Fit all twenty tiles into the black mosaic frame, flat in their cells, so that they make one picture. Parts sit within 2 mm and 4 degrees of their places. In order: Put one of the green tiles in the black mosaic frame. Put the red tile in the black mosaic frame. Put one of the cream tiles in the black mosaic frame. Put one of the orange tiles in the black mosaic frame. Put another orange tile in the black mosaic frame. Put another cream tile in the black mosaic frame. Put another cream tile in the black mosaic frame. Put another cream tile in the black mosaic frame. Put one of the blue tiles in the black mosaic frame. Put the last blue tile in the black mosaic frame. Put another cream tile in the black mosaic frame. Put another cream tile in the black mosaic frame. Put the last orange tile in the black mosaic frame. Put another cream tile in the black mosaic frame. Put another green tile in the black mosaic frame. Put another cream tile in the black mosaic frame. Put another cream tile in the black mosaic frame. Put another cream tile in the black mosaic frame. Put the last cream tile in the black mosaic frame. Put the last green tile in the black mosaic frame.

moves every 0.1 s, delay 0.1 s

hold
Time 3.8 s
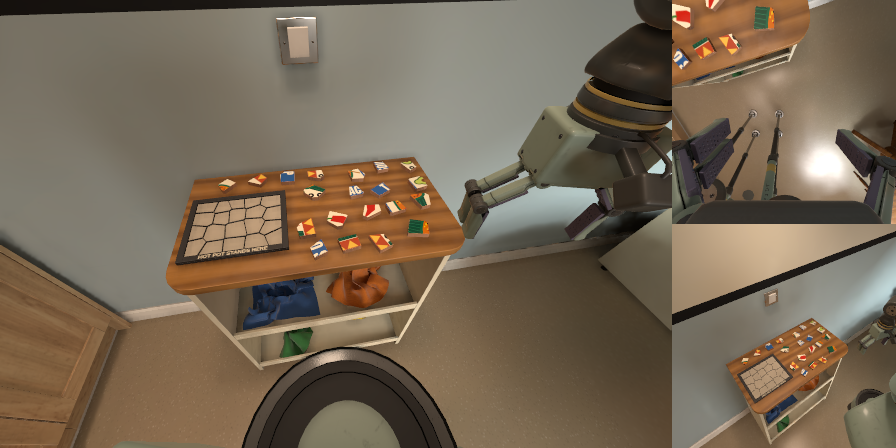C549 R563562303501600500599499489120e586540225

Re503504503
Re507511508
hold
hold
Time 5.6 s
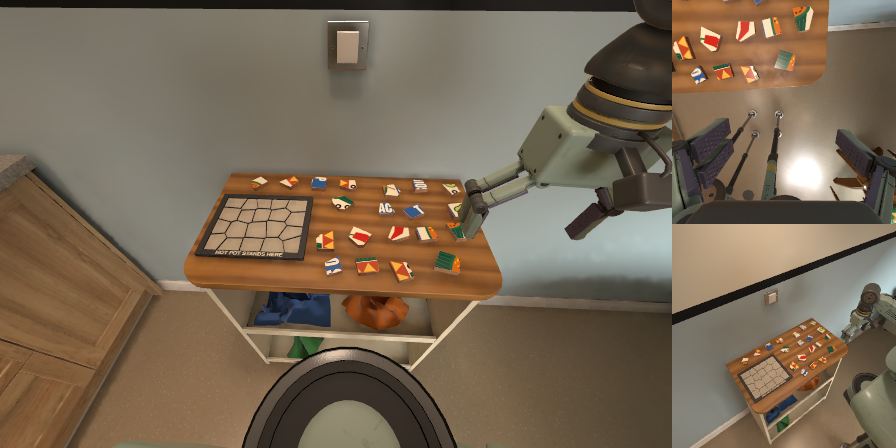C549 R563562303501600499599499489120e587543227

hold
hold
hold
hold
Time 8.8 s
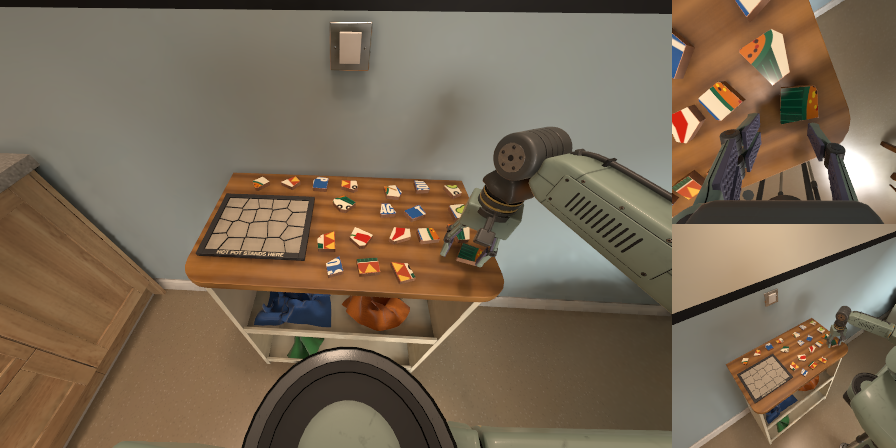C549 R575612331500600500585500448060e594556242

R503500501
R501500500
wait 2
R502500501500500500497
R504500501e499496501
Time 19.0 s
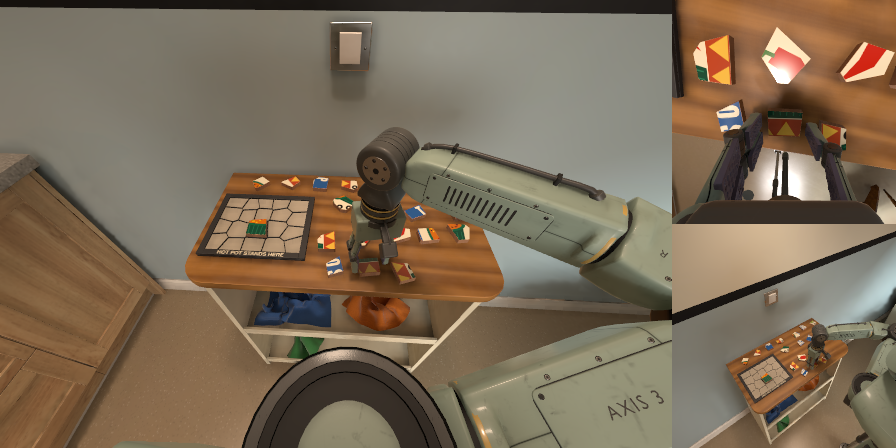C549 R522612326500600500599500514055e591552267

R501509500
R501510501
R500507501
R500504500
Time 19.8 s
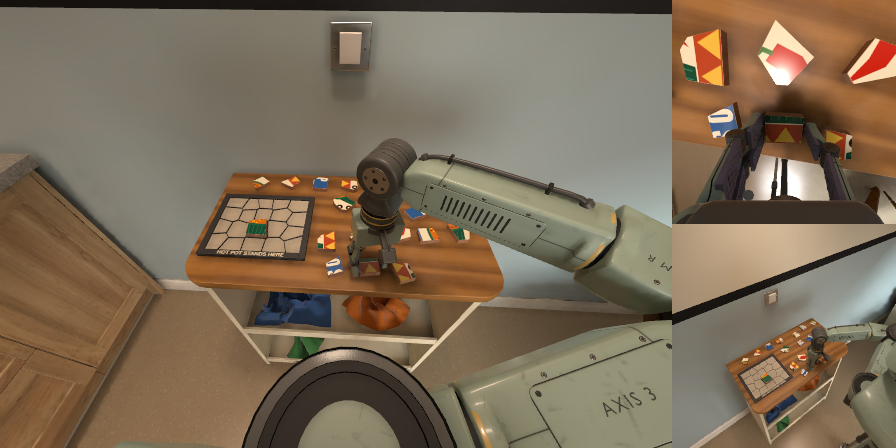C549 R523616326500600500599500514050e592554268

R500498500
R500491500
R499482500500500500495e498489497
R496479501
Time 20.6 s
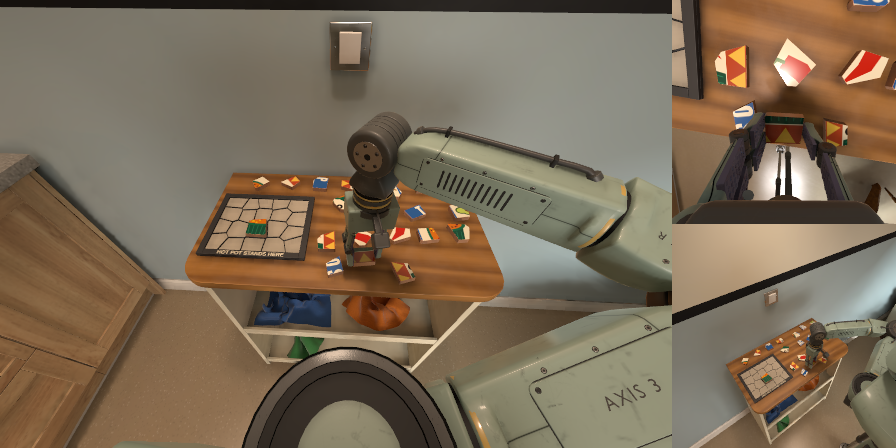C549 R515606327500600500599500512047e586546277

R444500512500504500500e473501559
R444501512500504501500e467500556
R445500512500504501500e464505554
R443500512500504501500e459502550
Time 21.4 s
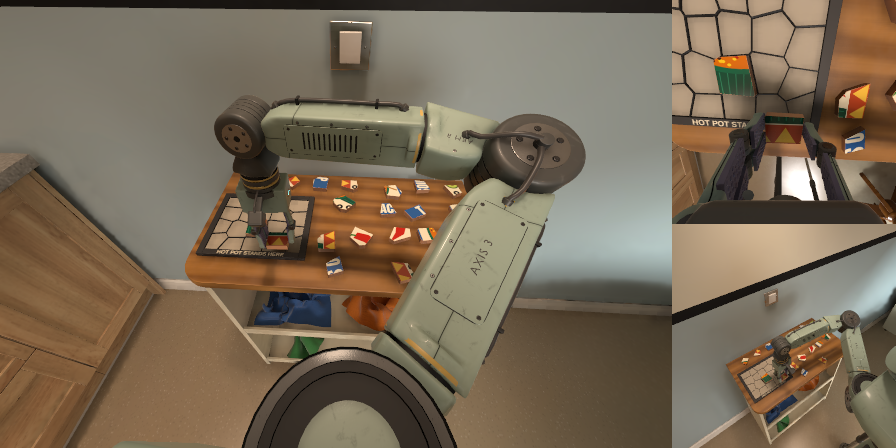C549 R466606338501600500600499500047e552548321

R470506507e473505517
R484506504500501501500
R494505502
R500504501
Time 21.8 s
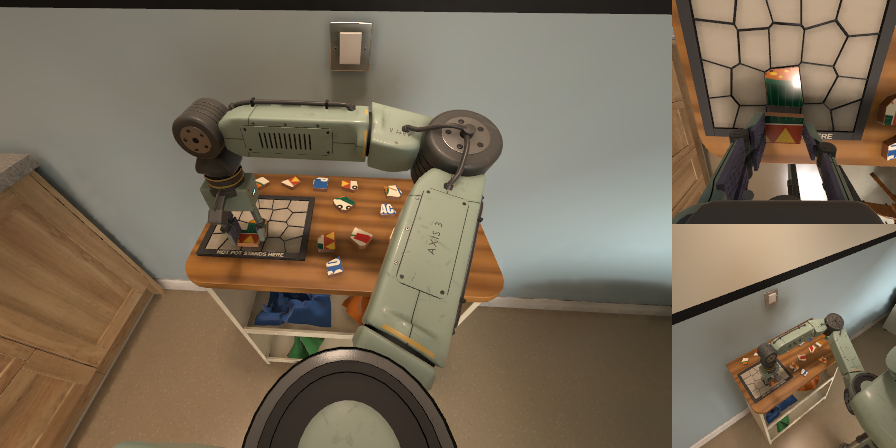C549 R454609340500600500600500497047e544550326

hold
hold
R500500500
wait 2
R501505501
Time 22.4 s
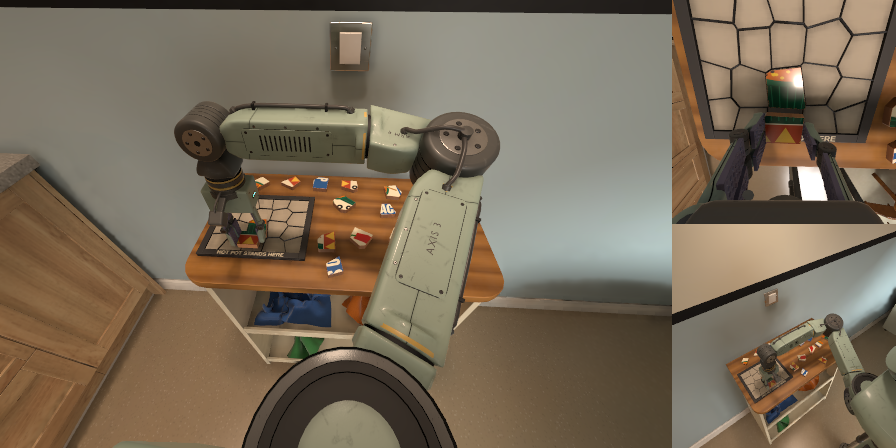C549 R454610340500600500600500497047e544551326

R501509502
R501510501
R500508500
R500505500
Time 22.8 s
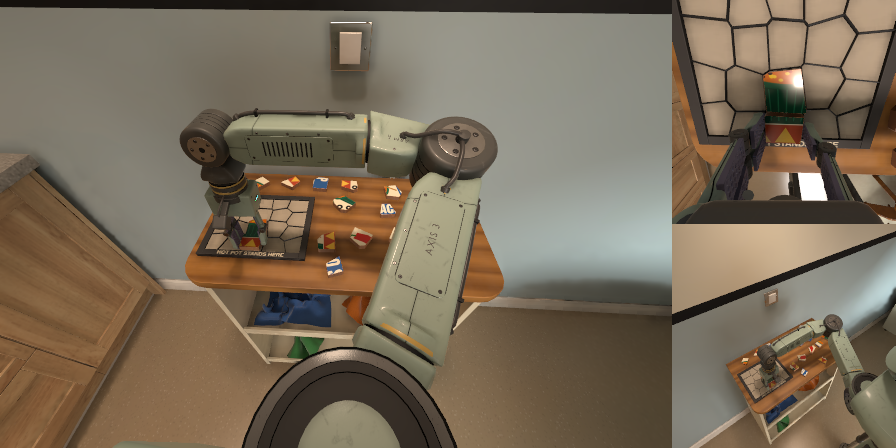C549 R455613341500600500600500497047e544553326

R500502500501500500510
R500501500500500500505
hold
hold
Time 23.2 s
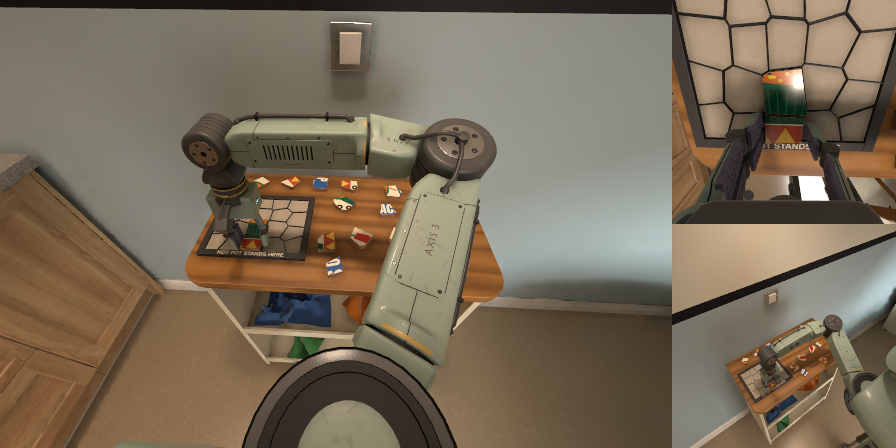C549 R455614341500600500600500497052e544553326

hold
hold
R500494500
R501487500500500500492
R505485499
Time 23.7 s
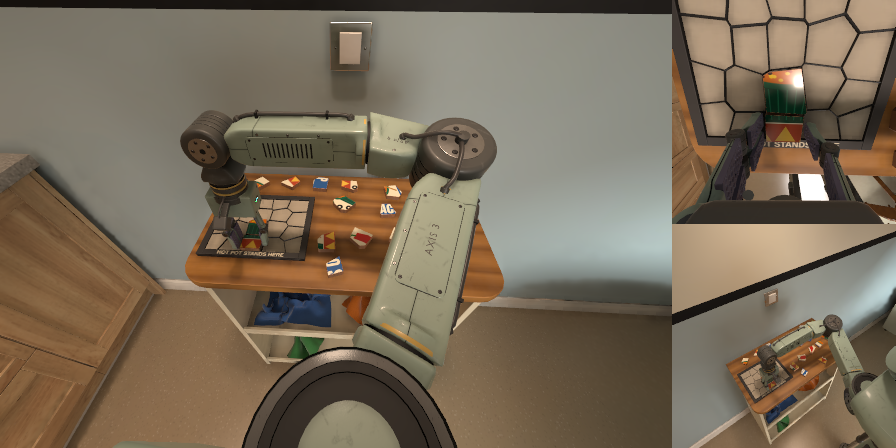C549 R455611341500600500600500497052e544552326

R512486496500498500500e509492492
R528491490500496500500e526494483
R545495485500494500500
R557498481500493500500
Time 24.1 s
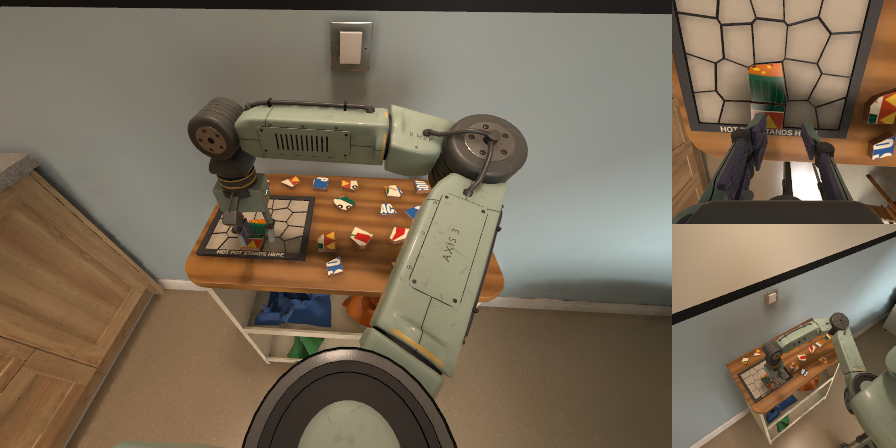C549 R467607337500600500600500503044e556550319

R562500480500492500500
R562501480500492500500e553513451
R559502480500493499500
R550505483499494499500
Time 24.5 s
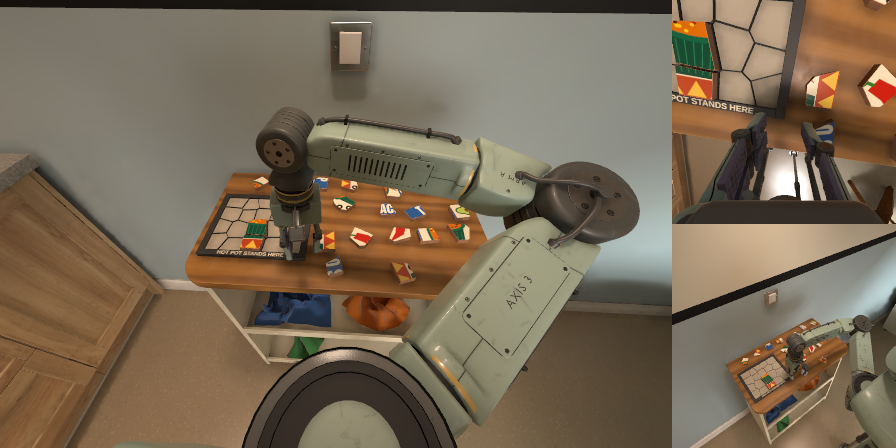C549 R493607328499600501599500514044e579557298

R536508488499495499500
R520510494
R507509498
R501506500
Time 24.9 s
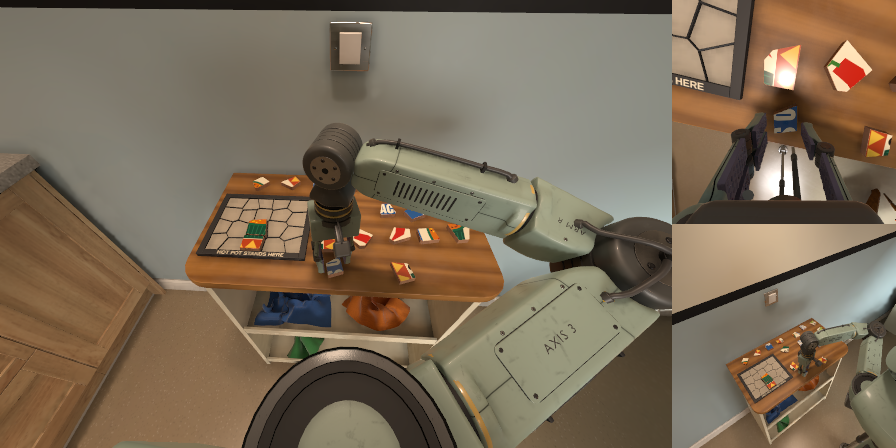C549 R503611325500600500598500518044e586563289

R500503500
hold
hold
hold
R500505500500499500500
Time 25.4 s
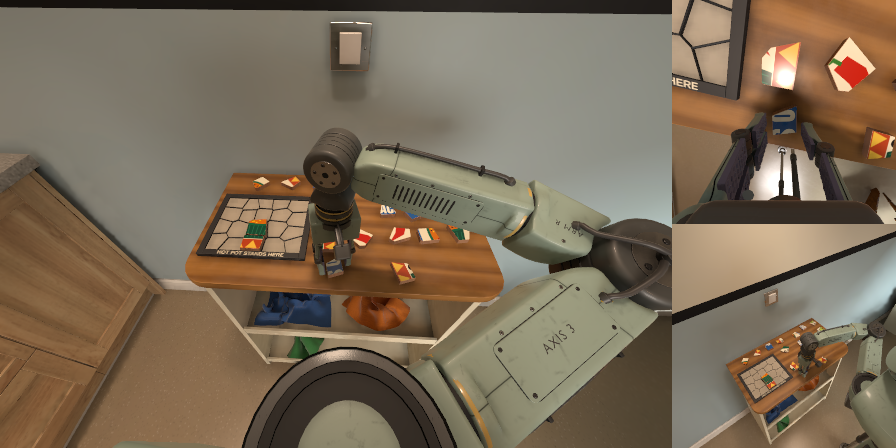C549 R503612325500600500598500518044e586563289

R501509500
R501510500
R500508501
hold
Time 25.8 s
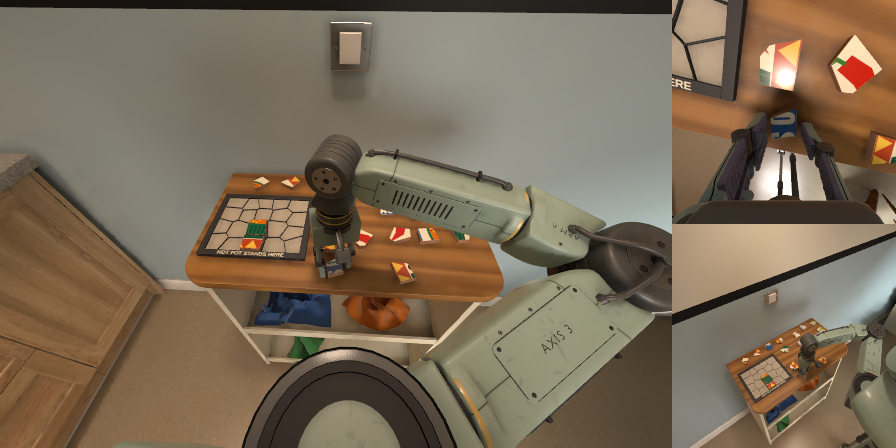C549 R504615325500600500598500519044e586565289

R500502500500500500486
hold
hold
hold
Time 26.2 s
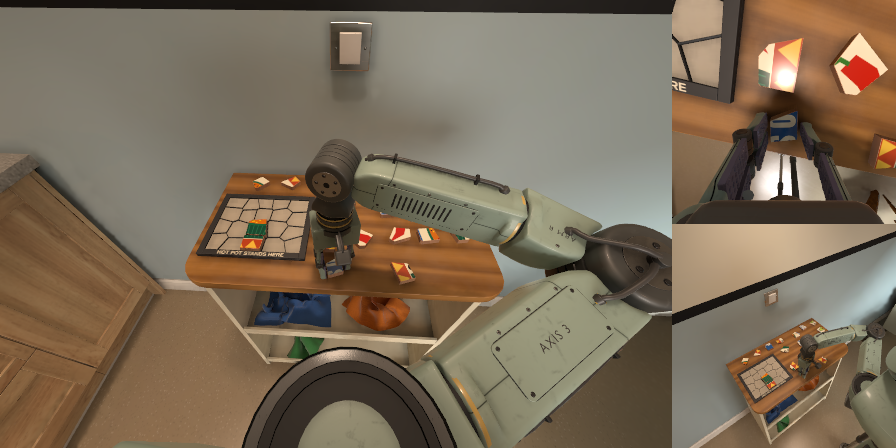C549 R504616325500600500598500519039e586565289

R500498500
R500490500
R499482500500500500495e499488499
R497479503500498500500
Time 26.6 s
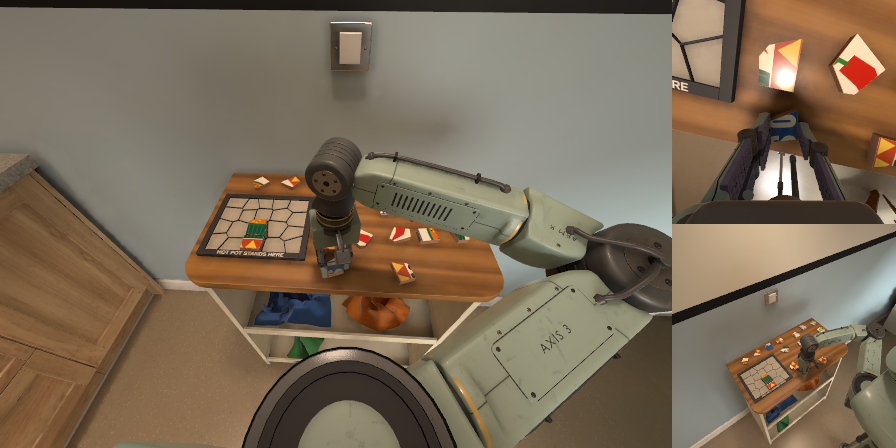C549 R504613325500600500598500519034e586563289

R493481508500494500500
R482487519500486500500
R472494530500479500500
R464498538500473500500
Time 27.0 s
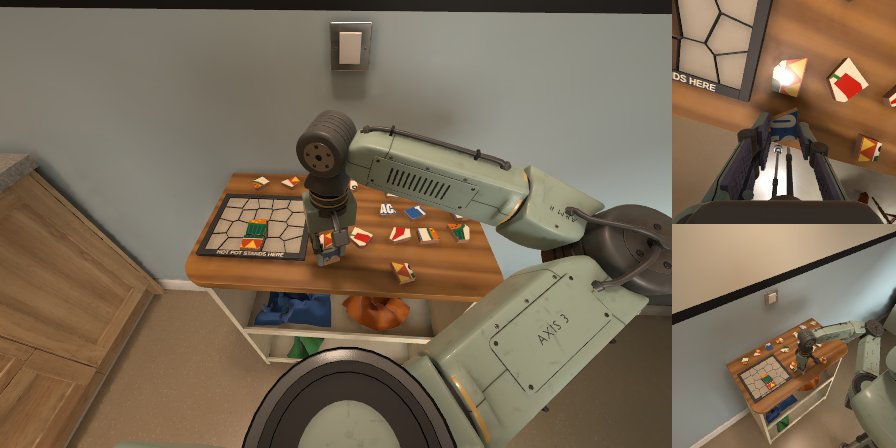C549 R500606329500600500596500529034e582560295

R462500541500470500500e464502544
R461501542501469501500e462503540
R460500543501468501500e460504537
R460501543501468501500e458505534
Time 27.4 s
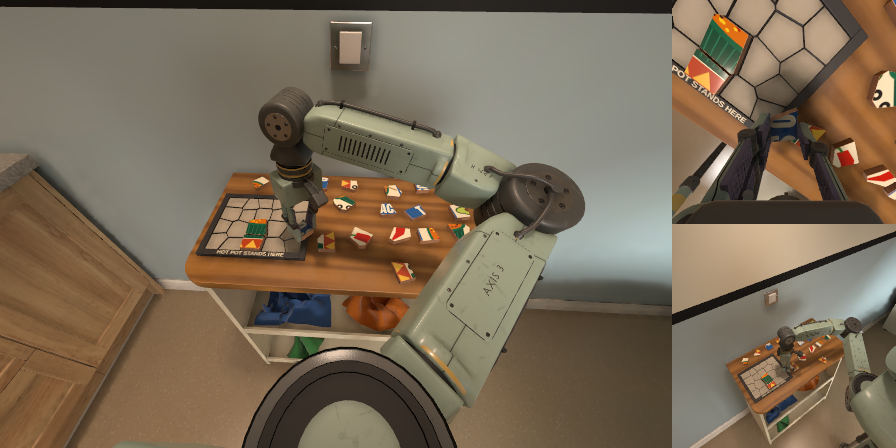C549 R481606348500600499570501571034e561562318

R460501543502469501500e457504530
R462501541502470500500e456502526
R463502540502471500500e455502523
R469504534501475501500e463503517
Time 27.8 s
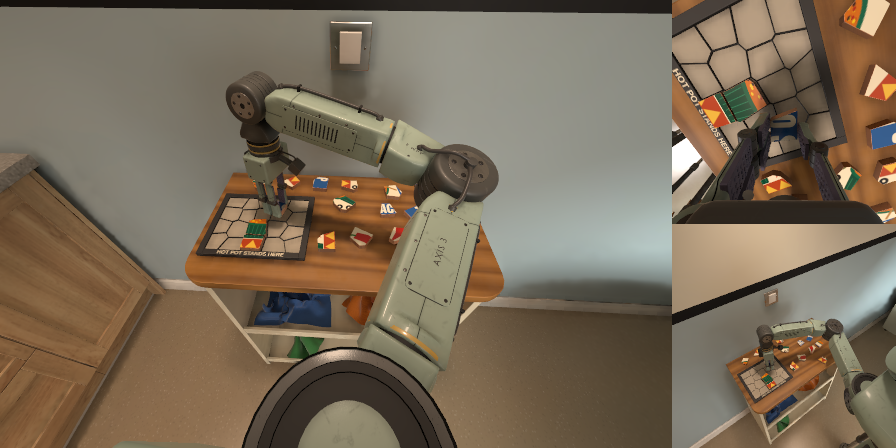C549 R464606367501600499531501595034e541563330

R478506524501482501500
R488506513502490501500
R496506505
R501504501
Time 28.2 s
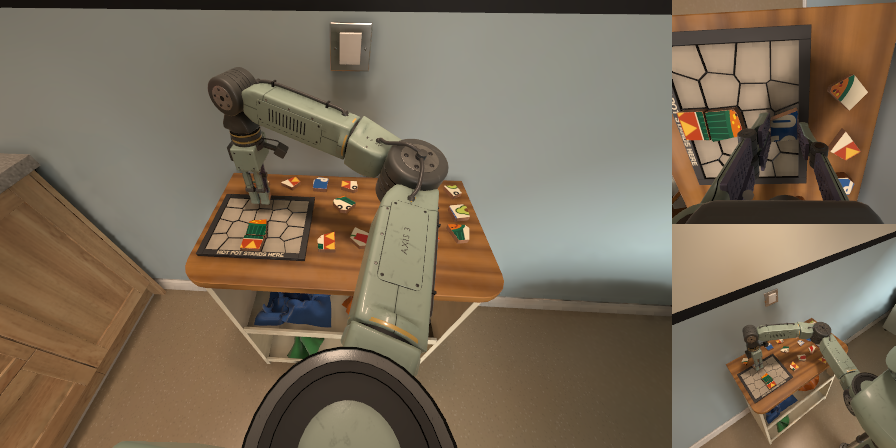C549 R456609375500600500509500600034e534565333

R501502500500500500500
hold
hold
hold
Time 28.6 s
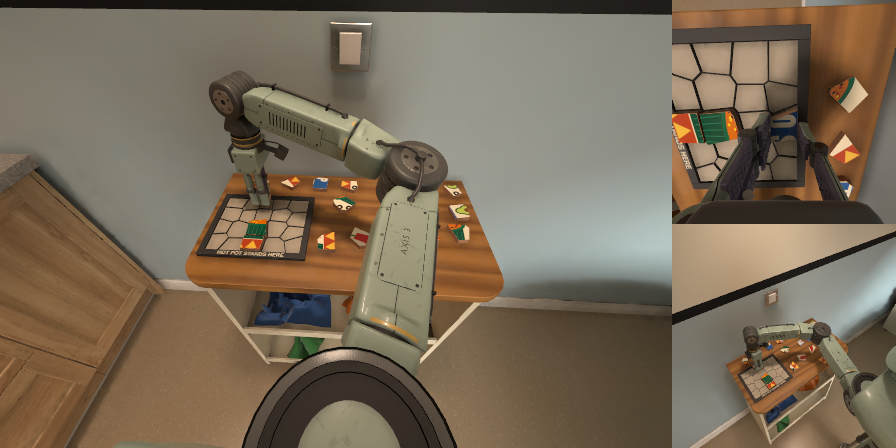C549 R456610375500600500509500600034e534565333

R501505501
R502510501
R501510501
R500507501
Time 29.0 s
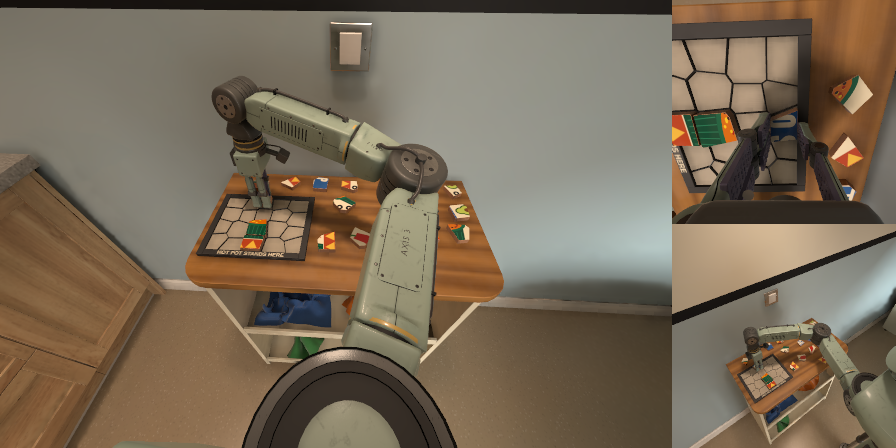C549 R456613376500600500509500600034e535567333

R500505500
R500503500500500500510
R500501500500500500505
hold
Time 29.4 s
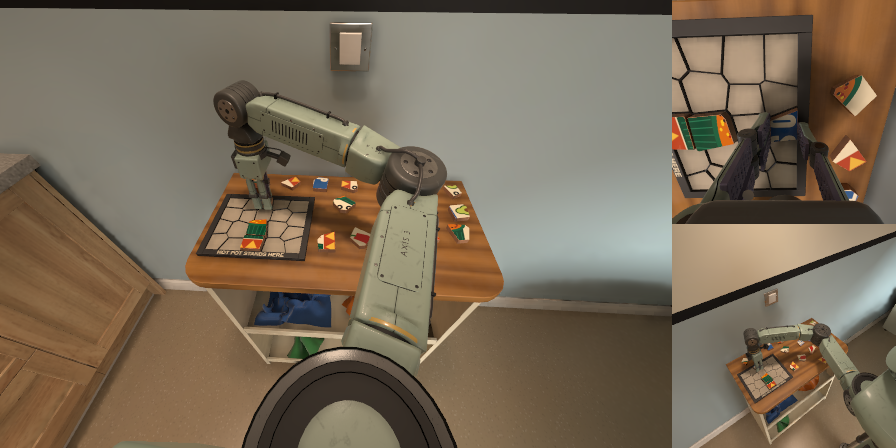C549 R456614376500600500509500600038e535568333

hold
hold
hold
R500494500
R501488500500501500518
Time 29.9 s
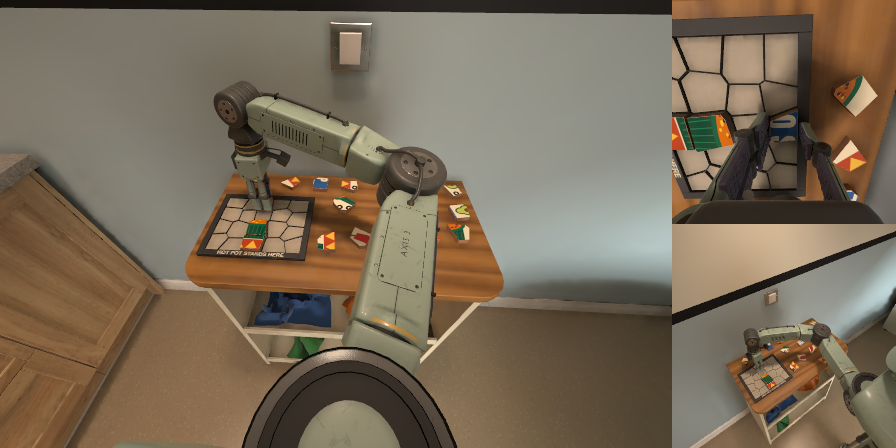C549 R456613376500600500509500600039e535567333

R504485502500503500500
R511486504500508501500
R527491509500520502500e519493492
R541496515500531502500e530497487
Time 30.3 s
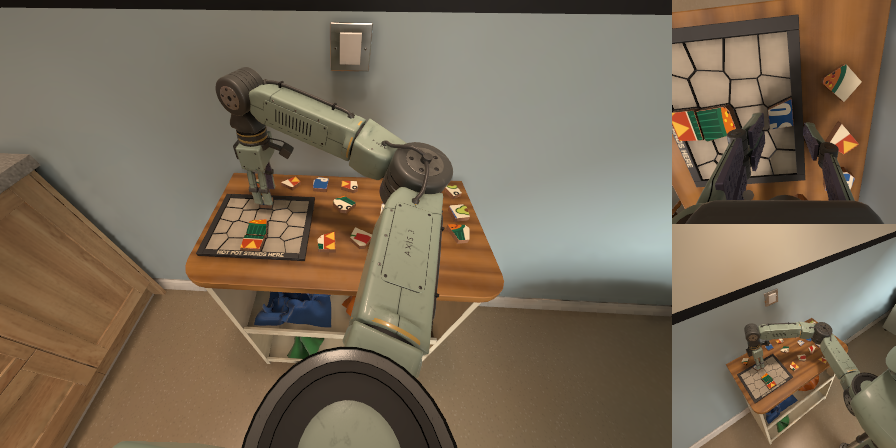C549 R462607378498600501524500597057e539564331

R551499519501539502500e533499485
R557500521502544503500e536500482
R558500521502545503500e535501480
R558500521503544502500e530499481
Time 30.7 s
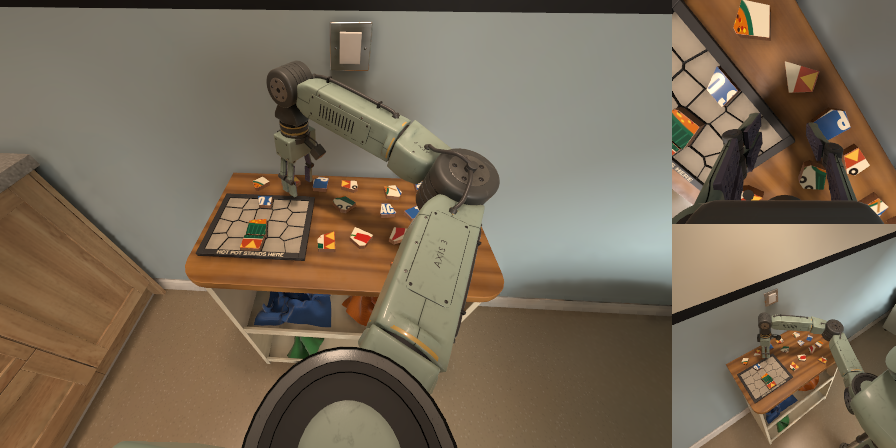C549 R483607385496600504571500570057e550564326

R556501520503543501500e525497482
R555502519503542500500
R546505516503535500500
R531508512502524500500
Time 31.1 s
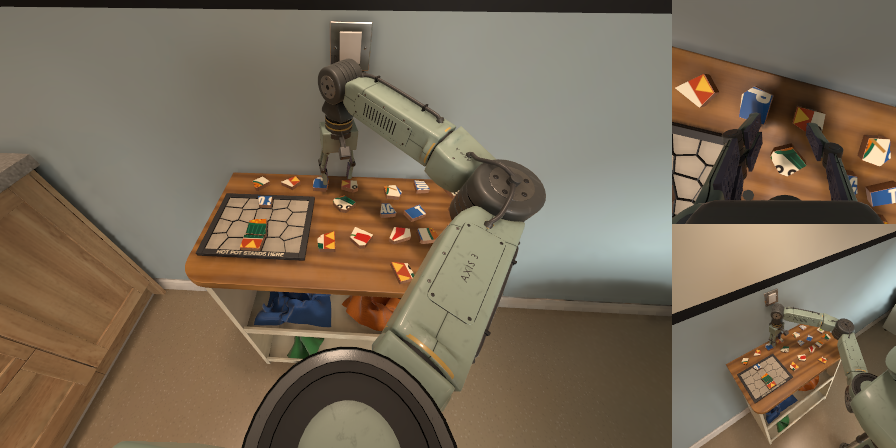C549 R509608395499599511600500509057e563564317

R517510507501514500500
R506509502
R501506500
hold
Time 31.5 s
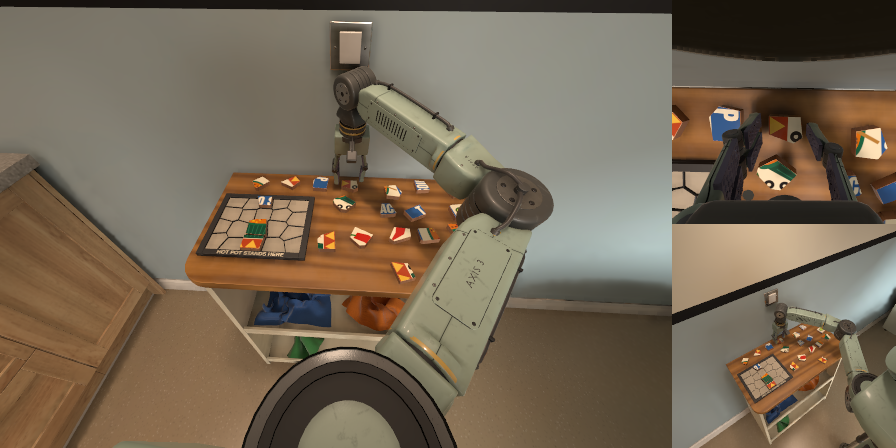C549 R514612397500599512600500496057e565566316

R499501500
hold
hold
hold
R501505500500501500500
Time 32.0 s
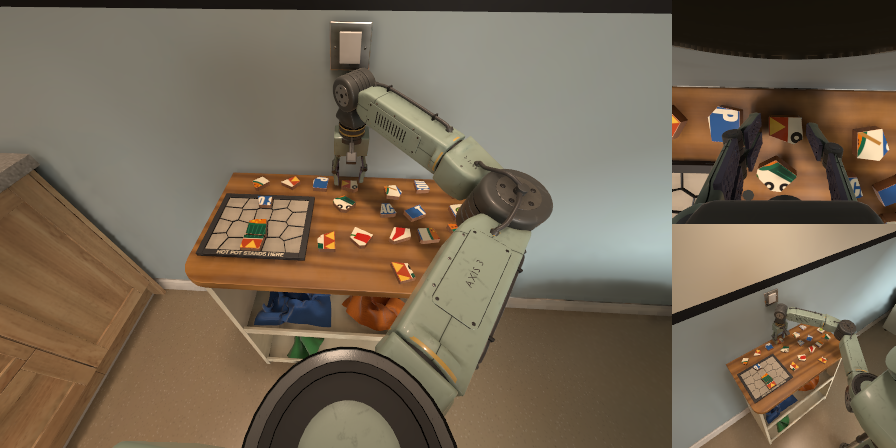C549 R513612397500599512600500496057e565566316

R501509501e502501498
R501510501
R500507500
R500504500
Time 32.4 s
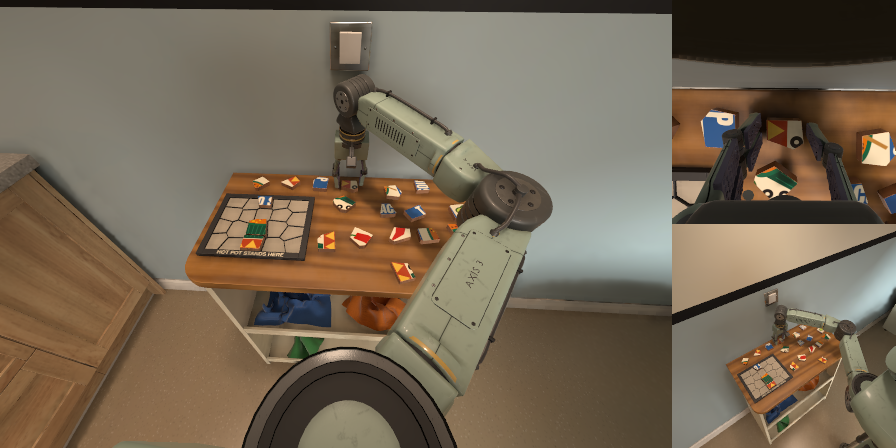C549 R514616397500599512600500495057e565568316

R500502500500500500486
hold
R500501500500501500500
R500500500
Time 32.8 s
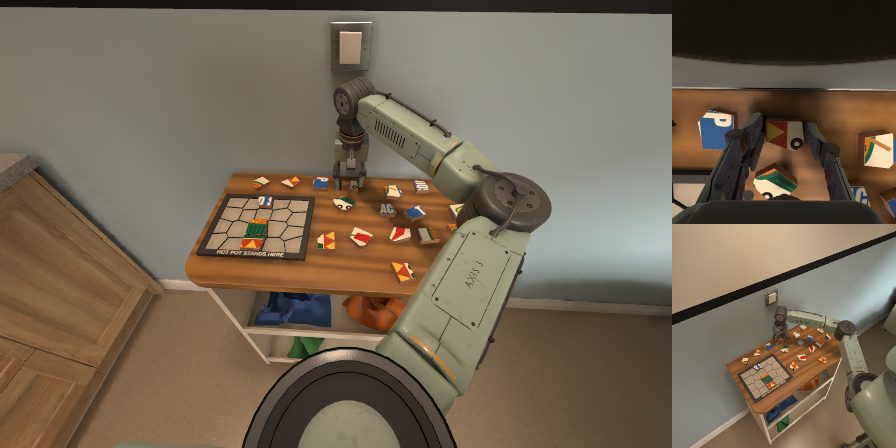C549 R514616397500599512600500495050e565568316

R500499500
R500491500
R499482499500499500495
R496478496500498500500
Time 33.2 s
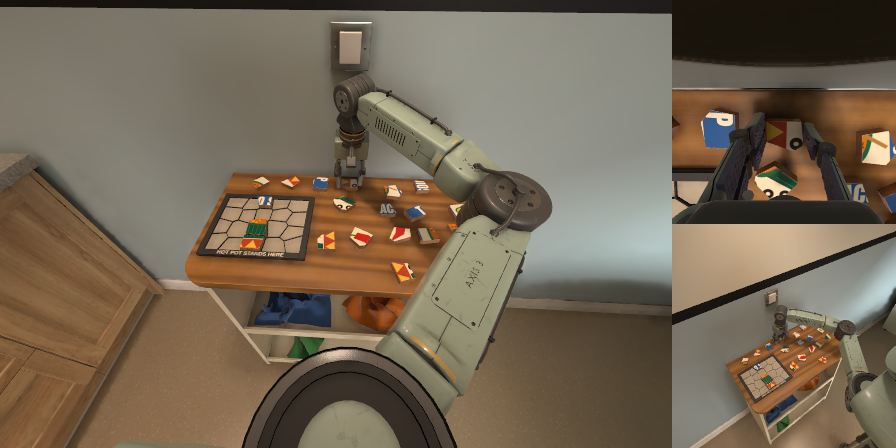C549 R514612397500599512600500495047e565566316

R490479491500495500500
R477486485500488500500e498491500
R465493479500480500500e496496503
R455498473500475500500e494500505
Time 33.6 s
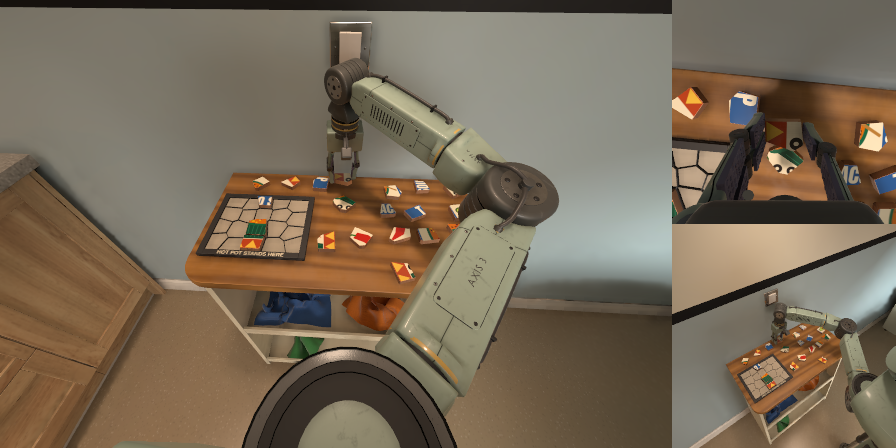C549 R507606392499599513600500508047e564563316

R451500469500473500500e492501507
R450500468500473500500e489501509
R448499467499472500500e486501511
R449500467499472500500
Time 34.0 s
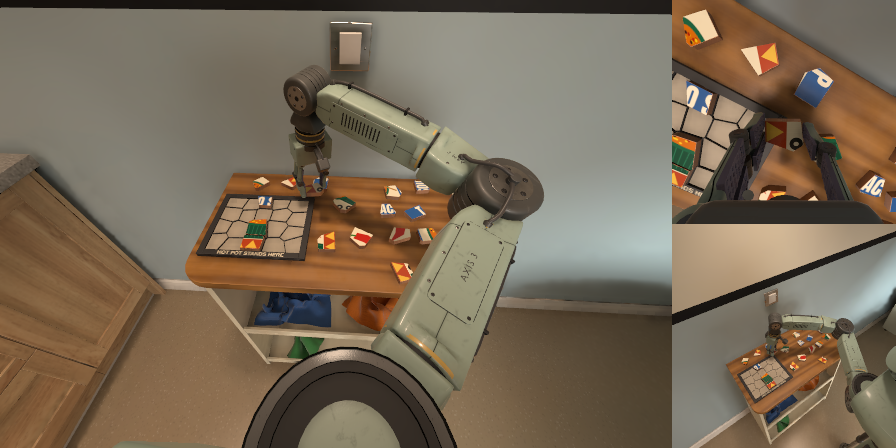C549 R482606376494599511585499552047e559563320

R450500468499473501500
R449500466499473501500
R449500466500473501500e473501516
R449500467500472500500e470498516
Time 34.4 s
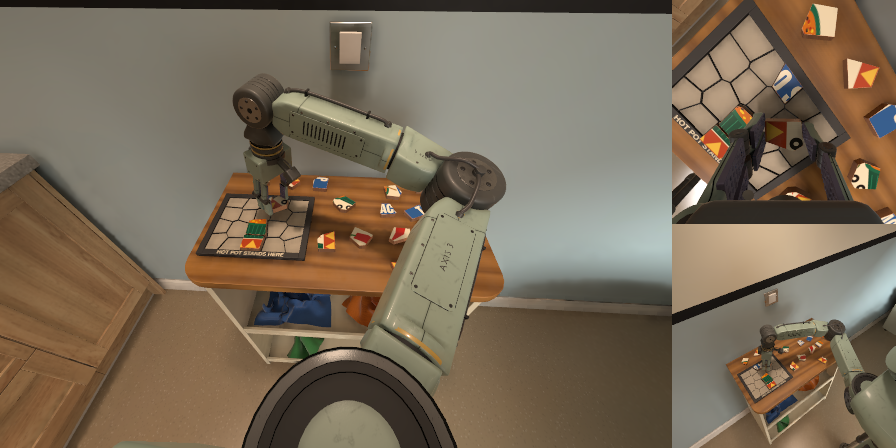C549 R460606362490599507557500582047e549565327

R451500468500473500500e467500516
R450500468500473501500e465500515
R453501470500474501500
R462503475500479500500
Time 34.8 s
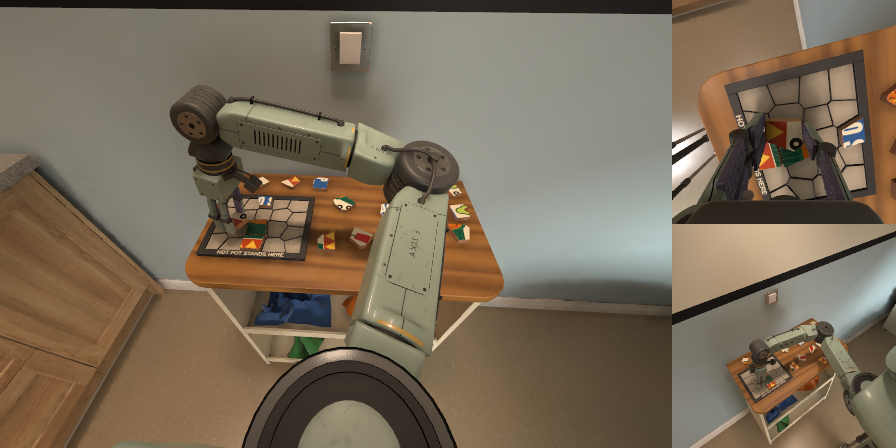C549 R439606348488599503520499598047e534565333

R472506481499485500500
R485506490499492501500
R495506497500497501500
R499504500
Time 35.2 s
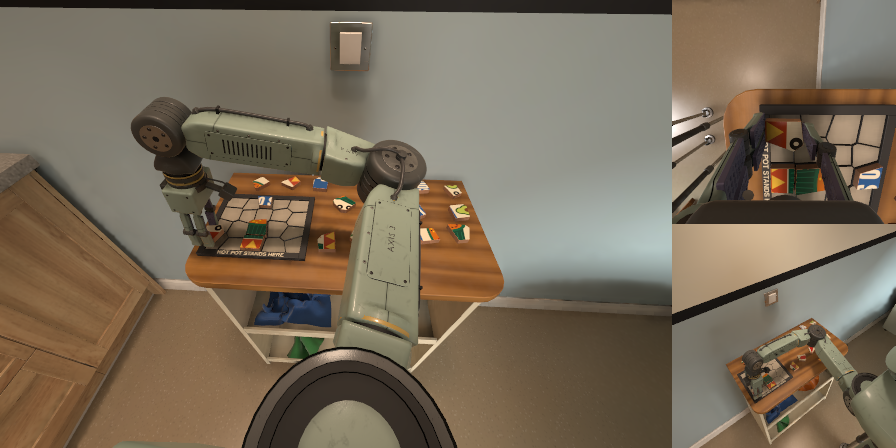C549 R431609343488599501505500600047e527567336

R500502500
hold
hold
hold
R501504501500499500500
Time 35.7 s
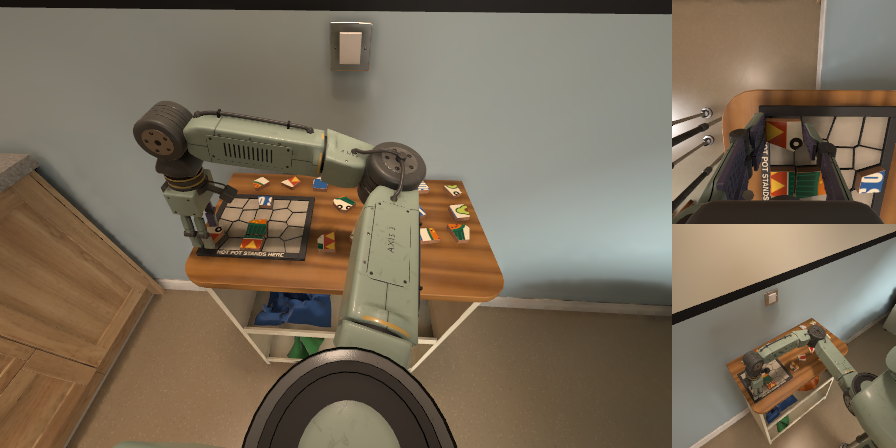C549 R431610343488599501505500600047e527567335

R501509502
R501510501500499500500
R501507500
R500504500
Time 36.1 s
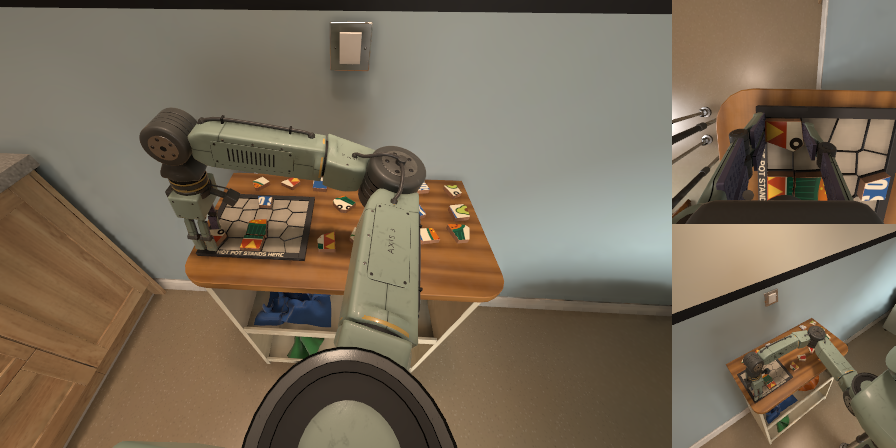C549 R431613343488599500504500600047e528569336

R500503501
hold
R500500500
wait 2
R500500500500500500510
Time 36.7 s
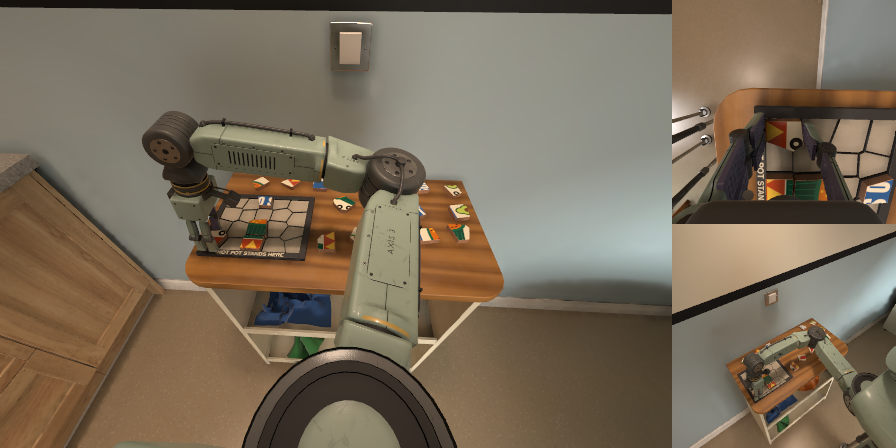C549 R431614343488599500504500600047e527570336

R500500500500500500505
hold
hold
hold
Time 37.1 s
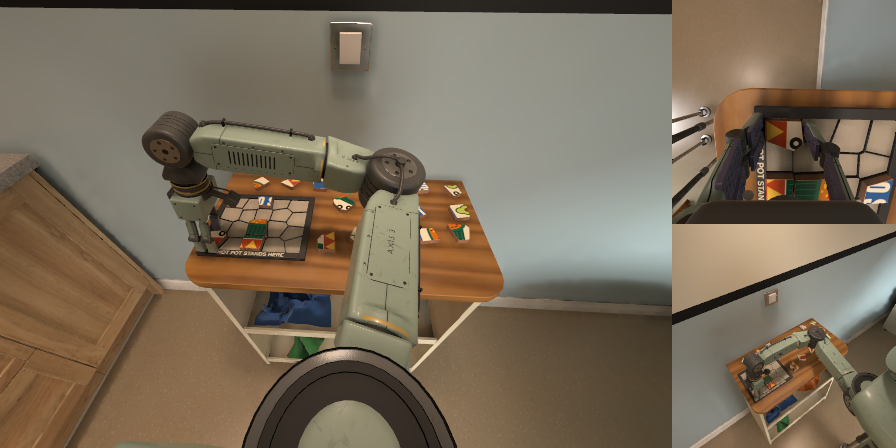C549 R431614343488599500504500600052e527570336

hold
R500494500
R501488500500500500493e500490499
R504485499500502500500
R511486498500504500500
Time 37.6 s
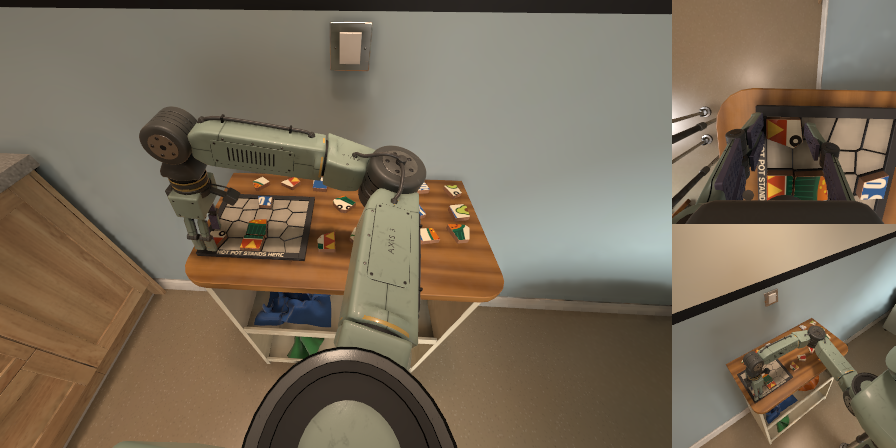C549 R432611343488599501504500600049e528567335

R527491495500509499500
R542496493500514498500
R553498490499517498500e548497481
R558499489499519498500e553496475
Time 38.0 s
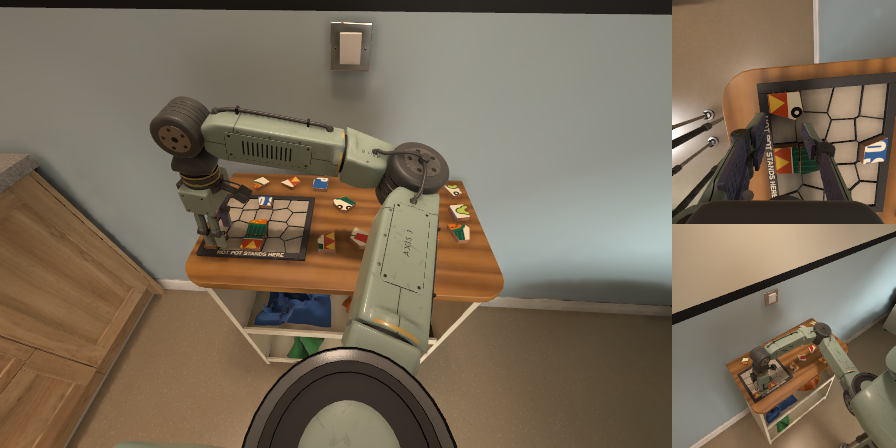C549 R445607341489599503520500598045e543565330

R558500489499519498500e550499472
R559500489499519498500e551501467
R560500489498520498500e548501463
R560500489498520498500e546503459
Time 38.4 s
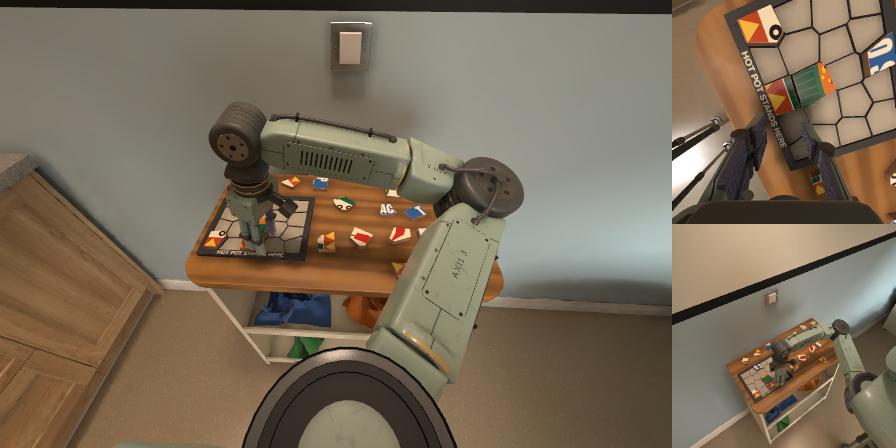C549 R471607336492600505547500588045e565565316

R560500488498520498500e543504455
R561500488498520498500e541492446
R558500489498519498500e537484441
R560500489498520498500e532490439
